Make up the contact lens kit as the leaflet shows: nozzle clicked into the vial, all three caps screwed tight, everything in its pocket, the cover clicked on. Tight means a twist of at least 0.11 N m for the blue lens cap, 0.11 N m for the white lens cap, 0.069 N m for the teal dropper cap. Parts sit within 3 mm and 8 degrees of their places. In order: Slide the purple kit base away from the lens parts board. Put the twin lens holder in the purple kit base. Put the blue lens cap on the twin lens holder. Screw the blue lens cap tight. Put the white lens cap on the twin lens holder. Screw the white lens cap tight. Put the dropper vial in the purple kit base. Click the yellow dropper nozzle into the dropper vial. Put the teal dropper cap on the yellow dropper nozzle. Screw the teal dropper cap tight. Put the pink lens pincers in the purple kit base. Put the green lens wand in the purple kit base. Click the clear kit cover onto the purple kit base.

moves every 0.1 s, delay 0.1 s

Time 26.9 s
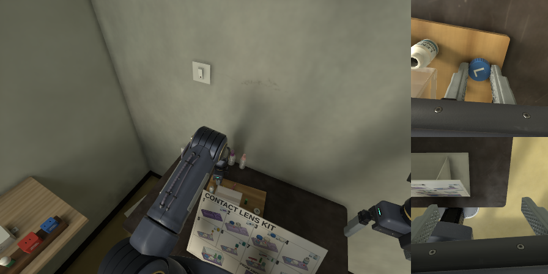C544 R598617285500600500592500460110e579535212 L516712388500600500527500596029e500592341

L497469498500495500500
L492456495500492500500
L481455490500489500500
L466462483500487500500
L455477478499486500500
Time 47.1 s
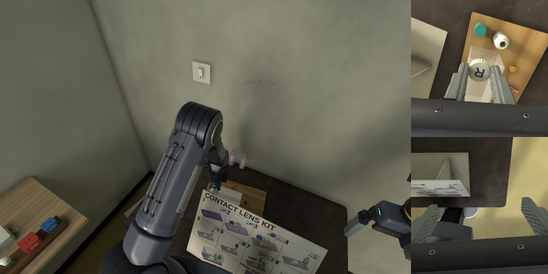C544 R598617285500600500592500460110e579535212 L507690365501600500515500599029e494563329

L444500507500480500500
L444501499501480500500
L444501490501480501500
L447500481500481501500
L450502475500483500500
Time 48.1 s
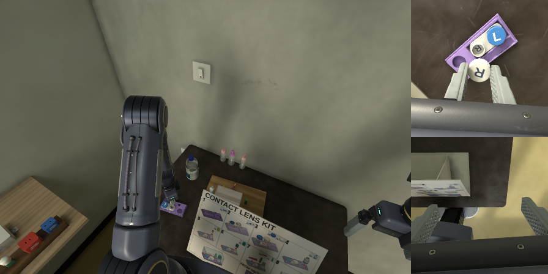C544 R598616285500600500592500460110e580535212 L458699353500600500454500589029e462563337

L497518497500496500500
L500508499
hold
hold
hold
hold
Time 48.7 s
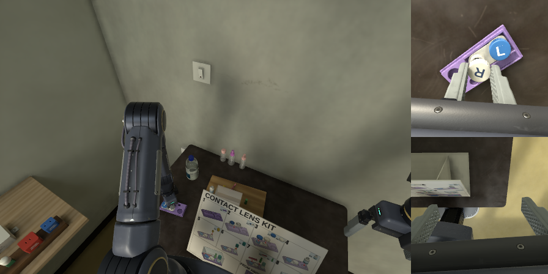C544 R598616285500600500592500460110e580535212 L456706352500600500450500586029e459570342

hold
hold
L500500499
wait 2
L500499499
hold
L500503499500502500500
L501507498500505500500
L501511498500506500500
L500512499501505500500
L500510499
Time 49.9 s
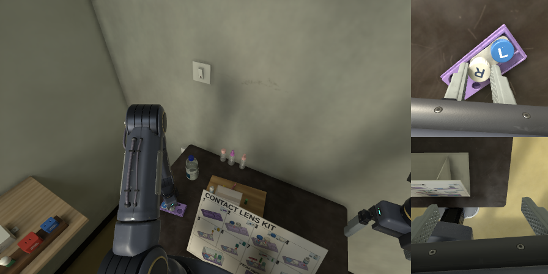C544 R598616285500600500592500460110e579535212 L457710352500600500455500589029e459572343

L500507499500504500500
L500504499500521500500
L499503499500541500500
L499503500500552500500
L500503500500553500500
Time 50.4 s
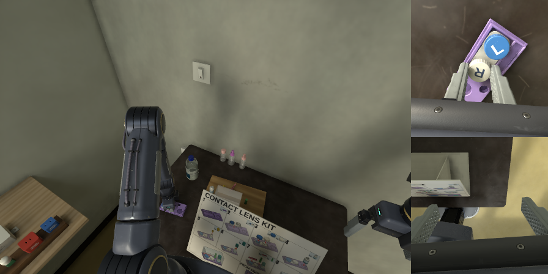C544 R598617285500600500592500460110e579535212 L457712352500600500493500600029e457575345

L500503500500555500500
L500503500500554500500
L500503500501555500500
L500503500501551499500
L500503500500533499500
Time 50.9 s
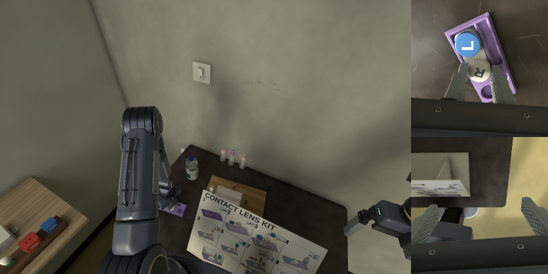C544 R598617285500600500592500460110e579535213 L457712352500600500578500562029e456575345

hold
hold
hold
L500502500500500500510
L500500500500500500507
hold
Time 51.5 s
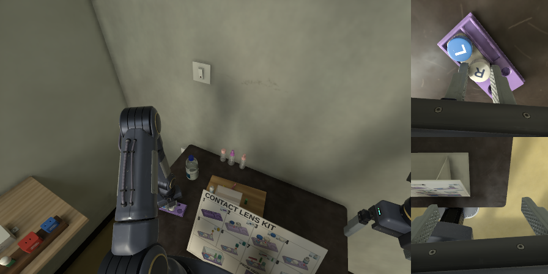C544 R598617285500600500592500460110e579535213 L457712352499600500589501546029e454575345

L500500500501497499500
L500500499501482499500
L500499497500465500500
L501499497500455500500
L501499498500454500500
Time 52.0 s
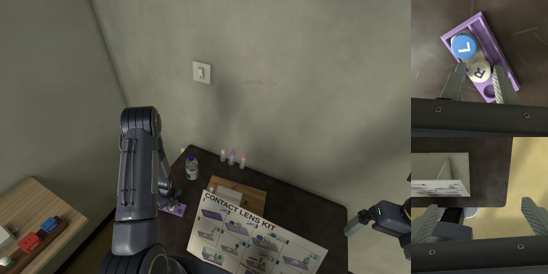C544 R598616285500600500592500460110e580535212 L457712352500600500575500566036e455575345

L501500499500453500500
L501500500500453500500
L500499500501454500500
L500499500501455500500
L501500500500454500500
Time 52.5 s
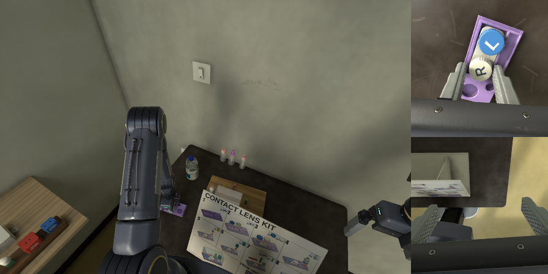C544 R598616285500600500592500460110e579535212 L457712351500600500500500600036e459575345

L501500501500458499500e501501500
L500499500500472500500
L499499499500489500500
hold
hold
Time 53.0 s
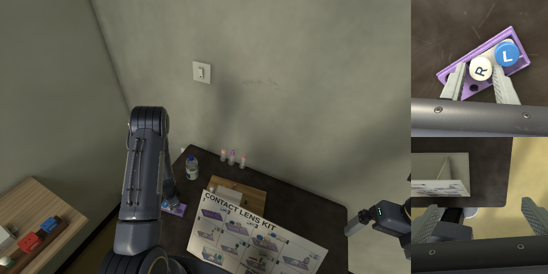C544 R598616285500600500592500460110e579535212 L458712352500600500445500583036e460575345

L500500500500501500483
hold
hold
L500499499
hold
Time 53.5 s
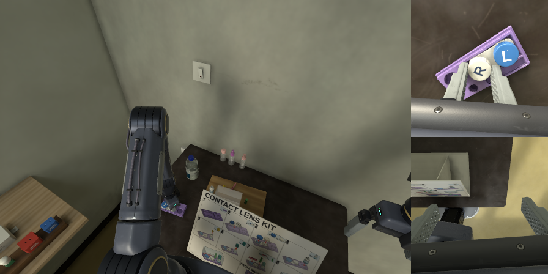C544 R598616285500600500592500460110e580535212 L458712352500600500445500584029e460575345

hold
L500500499500503500500
L500501499500520500500
L500502499501539500500
L500502499501548500500
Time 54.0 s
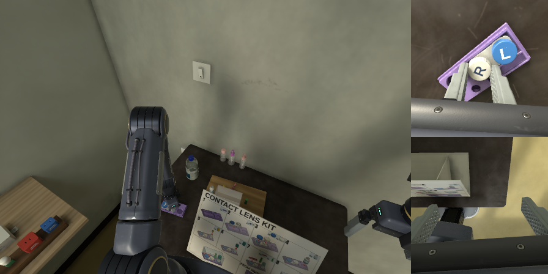C544 R598616285500600500592500460110e579535212 L458712352500600500462500592029e460575345

L500502498500551500500
L500502498500551500500
L500502498500551500500
L499502499500551500500
L499502499500552499500
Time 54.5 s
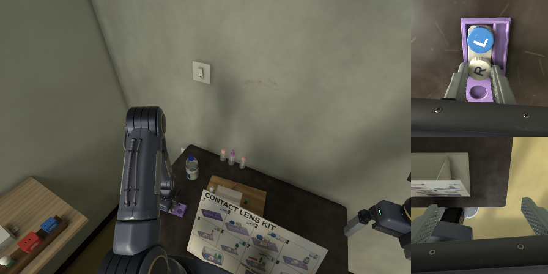C544 R598616285500600500592500460110e579535212 L458712351499600500550500587029e458575345

L499502499500550499500
L499502499500548500500
L499502499500530500500
L500502500500513499500
hold
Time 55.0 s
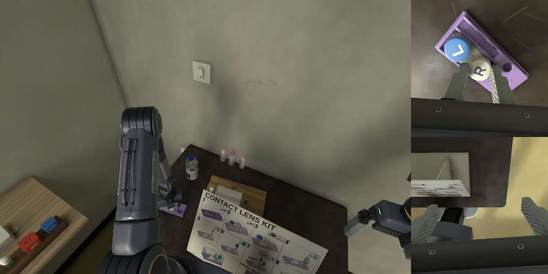C544 R598616285500600500592500460110e579535212 L457712351500600500595500533029e455575345

hold
L500501500500500500510
L500500500500500500507
hold
L500500499501497499500
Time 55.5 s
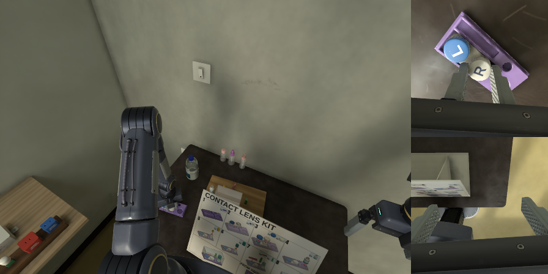C544 R598616285500600500592500460110e579535212 L457712351499600500595501532029e455575345

L500499500501481499500
L500498500500464500500
L501498501500455500500
L500499500500454500500
L499499500500454500500
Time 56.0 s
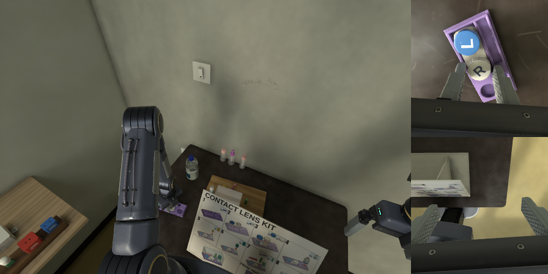C544 R598616285500600500592500460110e579535212 L458712351500600500567500574036e456575345

L499499500500454500500
L500499500501454500500
L499499500501454500500
L499500500500454499500
L499500500500458499500e498501501
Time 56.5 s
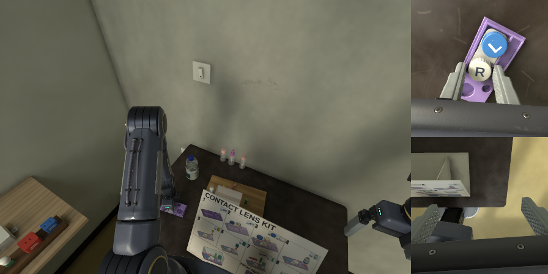C544 R598616285500600500592500460110e579535212 L457712351500600500488500599036e459575345

L499500499500473500500
L500499499500490500500
hold
hold
L500500499500500500464
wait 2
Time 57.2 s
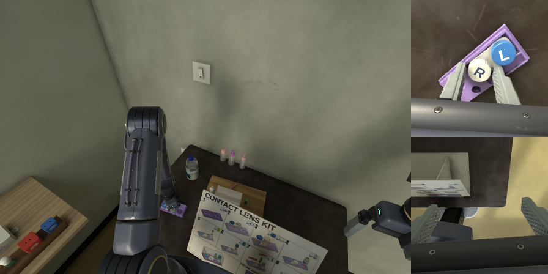C544 R598617285500600500592500460110e580535212 L457712351500600500457500590036e458575345

hold
hold
L500501499
L500504499
L499506499
L499507499
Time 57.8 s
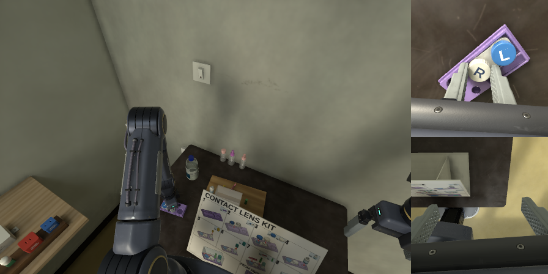C544 R598617285500600500592500460110e579535212 L457712352500600500457500590029e458576345

L499506499
L500506499500504500500
L500506499500520500500
L500505499500538500500
L499505499500548500500
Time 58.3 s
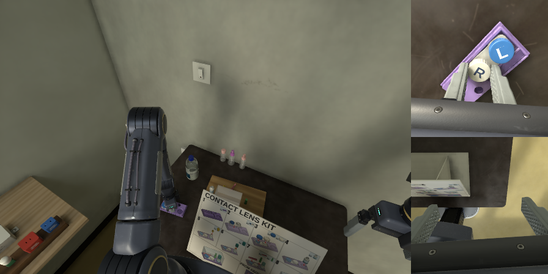C544 R598617285500600500592500460110e579535213 L457712352500600500473500596029e458576345

L499505499500551500500
L499506500500550500500
L499505500500551500500
L499505500500547500500
L500505500501539500500
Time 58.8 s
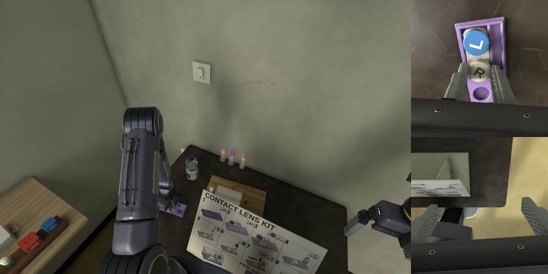C544 R598617285500600500592500460110e579535213 L457712352500600500558500581029e456576345

L500505500501528500500
L500505500500514500500
hold
L500505500
L500500500500500500500
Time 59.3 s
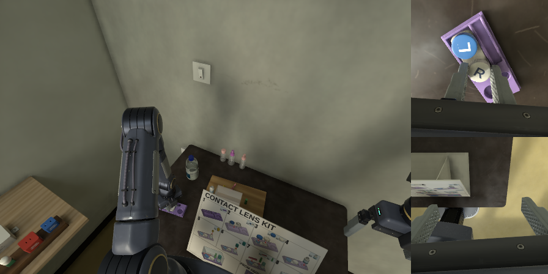C544 R598617285500600500592500460110e579535213 L457712352500600500580500560029e455576345

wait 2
L499500499
hold
L499500499500500500510
L499500499500500500508
hold
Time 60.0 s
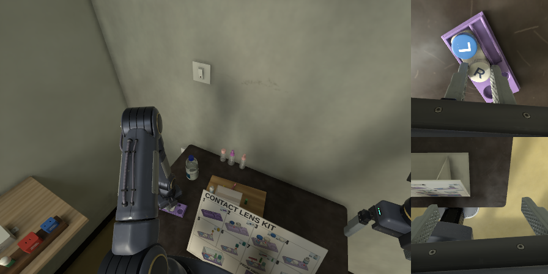C544 R598616285500600500592500460110e579535212 L457712351500600500580500560029e455576345

hold
hold
hold
L500495500
L500486499
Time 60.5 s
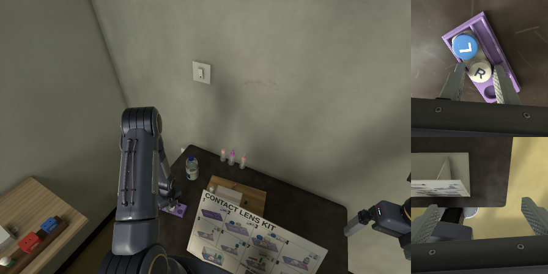C544 R598616285500600500592500460110e580535212 L457712351500600500580500560037e455576345

L501473500500499500500
L503460502500497500500
L508455510500496500500
L515459520500496500500
L523468530500496500500
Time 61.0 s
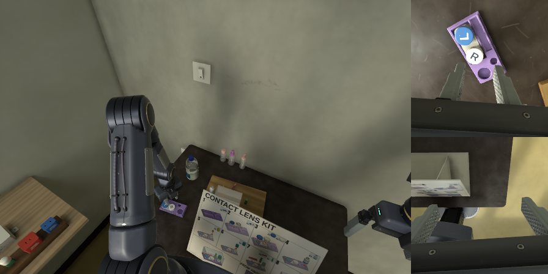C544 R598616285500600500592500460110e580535212 L459695354500600500578500563037e454562337

L529483536500495500500
L535493537500494500500
L540498532500495500500
L547498525501495500500
L550499514501495499500
